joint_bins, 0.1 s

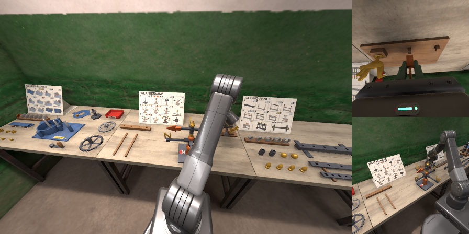R joints 23 55 72 31 24 -48, 676 -272 73, 54 0 -84, 0 100 0, 18. Torso joints 421. Base. Head 7 38. Camera -82 9 736, 79 10 -61, 12 -99 0

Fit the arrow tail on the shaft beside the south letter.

128 124 128 123 134 137 0 128 128 128 128 128 128
